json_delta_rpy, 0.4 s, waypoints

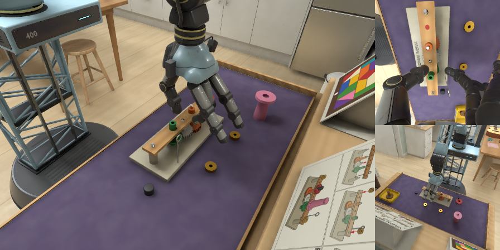R 716 -53 918, 1 0 -100, 99 -16 2, 36, tips 0 -32 175, 30 123 158, 0 27 177, -30 120 161. Camera 934 -464 1277, -35 67 -65, 87 49 4

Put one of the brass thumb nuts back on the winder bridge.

{"arm": {"position": {"x": 83.5, "y": -40.9, "z": -23.2}, "rotation": {"roll": 0.3, "pitch": 0.6, "yaw": -21.9}, "grip": 0.28, "thumb": {"thumb_x": 0.0, "thumb_y": -2.1, "thumb_z": 0.3}, "index": {"index_x": 0.0, "index_y": 2.7, "index_z": -1.4}, "middle": {"middle_x": 0.0, "middle_y": 4.7, "middle_z": 0.9}, "ring": {"ring_x": 0.0, "ring_y": 4.3, "ring_z": -3.9}}}
